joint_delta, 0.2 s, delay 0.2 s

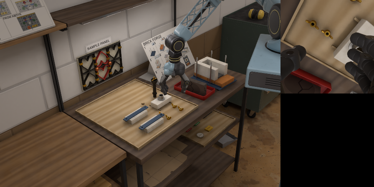R joints 61 77 49 111 -92 47 34, 594 -198 127, 1 0 -100, 98 22 1, 75, tips 0 -50 176, 30 48 178, 0 47 178, -30 47 178. Torso joints 856. Base. Camera 59 1307 1052, 38 -77 -51, -91 -42 -5

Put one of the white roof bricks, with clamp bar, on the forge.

R411536515495464529754501t500500500i500501500m500500500r500500500
